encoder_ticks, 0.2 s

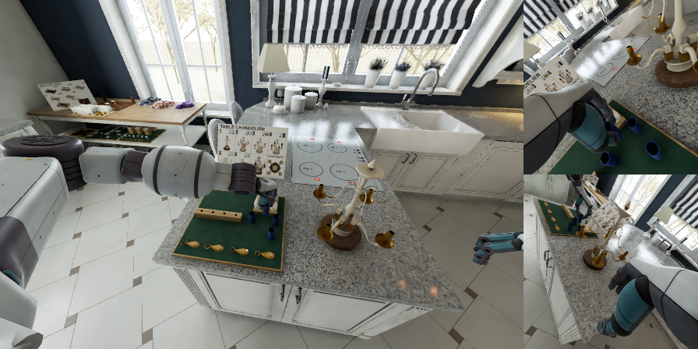R joints 118 108 -111 120 103 -57 -33, 426 -523 244, 0 0 -100, 77 64 0, 69, tips 22 13 154, 30 103 155, 6 102 155. L joints 91 51 -102 121 41 -58 67, 601 101 133, 0 0 -100, -94 33 0, 18, tips 22 -38 153, 30 -76 154, 6 -78 154. Torso joints 555. Base. Head 13 40. Camera 129 19 696, 75 17 -64, 22 -98 0
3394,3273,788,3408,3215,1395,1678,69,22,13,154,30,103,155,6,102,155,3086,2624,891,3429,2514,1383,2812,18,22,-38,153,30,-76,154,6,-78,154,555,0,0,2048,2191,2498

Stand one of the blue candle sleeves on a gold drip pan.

3393,3271,786,3406,3215,1396,1676,69,22,12,154,30,103,155,6,102,155,3116,2576,908,3396,2579,1369,2774,3,21,-48,151,29,-70,153,6,-73,152,556,0,0,2048,2189,2498
